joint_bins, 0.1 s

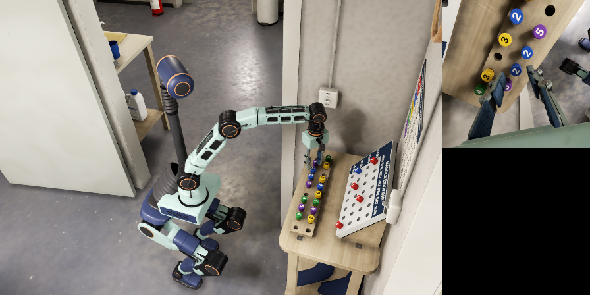R joints -22 31 0 61 0 88 66, 557 214 865, 1 1 -100, -70 -71 -2, 45. Torso joints 53. Base. Camera 748 -1003 2115, -34 65 -68, 92 38 -10

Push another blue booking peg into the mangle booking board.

128 127 128 136 128 121 128 83 128 128 128 128
